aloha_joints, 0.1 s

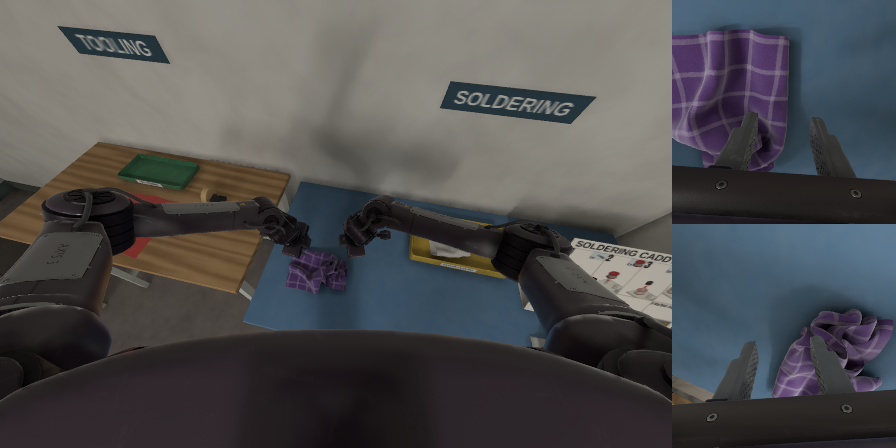R joints 52 27 -84 86 -56 -41 34, 484 -44 146, 28 10 -96, -95 -13 -29, 46. L joints 70 34 -111 88 -39 -21 30, 492 113 125, 25 -16 -96, 92 -26 28, 46. Torso joints 947. Base. Head 0 57. Camera 127 1 844, 54 0 -84, 0 -100 0
[1.214, 0.597, -1.937, 1.537, -0.683, -0.363, 0.526, 0.41, 0.916, 0.465, -1.461, 1.507, -0.978, -0.707, 0.585, 0.42, 0.947, 0.000, 0.000, 0.000, 0.001, 1.000]

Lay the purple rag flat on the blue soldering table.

[1.242, 0.621, -1.973, 1.558, -0.690, -0.293, 0.383, 0.41, 0.929, 0.471, -1.482, 1.529, -1.010, -0.655, 0.497, 0.42, 0.947, 0.000, 0.000, 0.000, 0.001, 1.000]
